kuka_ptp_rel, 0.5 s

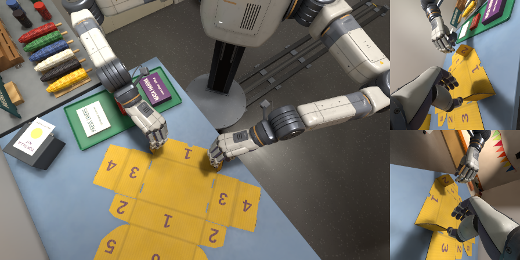R joints 74 56 -71 105 91 -48 -40, 588 -162 912, 41 6 -91, 21 97 15, 28, tips 15 25 124, 21 68 125, 4 68 125, -12 69 122, -28 71 109. L joints 87 44 -88 104 83 -40 -24, 591 62 911, 40 -7 -91, -18 97 -16, 28, tips 15 -25 125, 21 -68 125, 4 -68 125, -13 -69 122, -27 -71 109. Torso joints 590. Base. Camera 766 -9 1537, -36 -5 -93, -26 96 5

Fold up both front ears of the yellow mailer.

R: PTP_REL {A1 -1.14, A2 1.75, A3 1.55, A4 0.50, A5 4.83, A6 -2.27, A7 -16.57}
R: GRIP(28.2)
L: PTP_REL {A1 -0.53, A2 1.89, A3 1.01, A4 1.03, A5 5.61, A6 -1.69, A7 -17.92}
L: GRIP(28.1)
